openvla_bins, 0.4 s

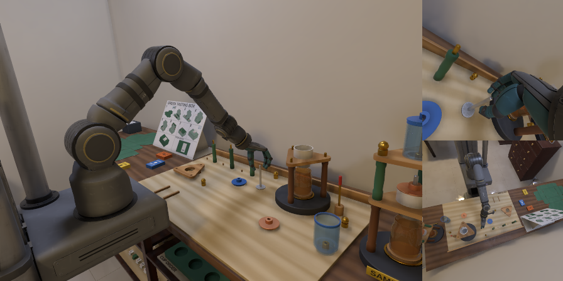R 182 97 972, 18 93 31, 96 -23 15, 31, tips 13 16 105, 18 59 106, 4 59 105. Base. Camera 492, -8 -95 -30

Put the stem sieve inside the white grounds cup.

128 128 128 128 128 128 51 128 131 127 128 124 127 128 126 128 128 128 128
